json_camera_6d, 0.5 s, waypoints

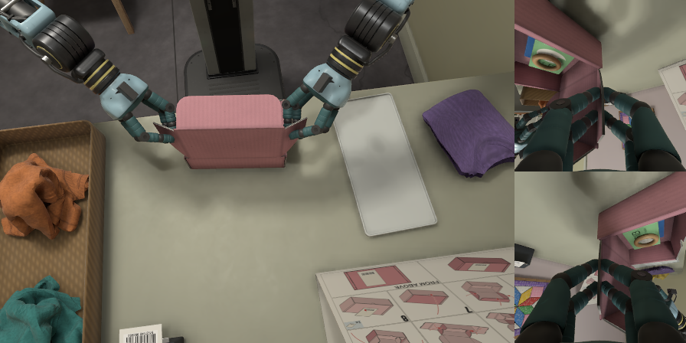R -174 -71 644, 63 62 47, 55 -78 30, 0, tips 18 -6 131, 19 6 130, -19 6 131, -19 -6 130. L 75 -77 641, -51 73 45, 70 66 -28, 0, tips 19 7 131, 19 -6 131, -19 -8 130, -19 5 129. Base. Camera 1507, -2 -33 -94
{"right": {"position": [-0.174, -0.071, 0.644], "rotation": [-0.551, -0.067, 0.832, 0.546, -0.783, 0.298], "gripper": 0.000, "thumb": [0.018, -0.006, 0.131], "index": [0.019, 0.006, 0.130], "middle": [-0.019, 0.006, 0.131], "ring": [-0.019, -0.006, 0.130]}, "left": {"position": [0.075, -0.077, 0.641], "rotation": [0.500, -0.173, 0.849, 0.700, 0.657, -0.279], "gripper": 0.000, "thumb": [0.019, 0.007, 0.131], "index": [0.019, -0.006, 0.131], "middle": [-0.019, -0.008, 0.130], "ring": [-0.019, 0.005, 0.129]}, "base": [0.000, 0.000, 0.000]}

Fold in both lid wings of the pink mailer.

{"right": {"position": [-0.162, -0.075, 0.646], "rotation": [-0.367, -0.240, 0.899, 0.821, -0.537, 0.192], "gripper": 0.000, "thumb": [0.018, 0.015, 0.120], "index": [0.020, -0.027, 0.104], "middle": [-0.019, -0.025, 0.110], "ring": [-0.018, 0.023, 0.111]}, "left": {"position": [0.066, -0.089, 0.646], "rotation": [0.270, -0.309, 0.912, 0.925, 0.345, -0.157], "gripper": 0.000, "thumb": [0.019, -0.015, 0.117], "index": [0.019, 0.026, 0.108], "middle": [-0.019, 0.022, 0.109], "ring": [-0.019, -0.023, 0.109]}, "base": [0.000, 0.000, 0.000]}
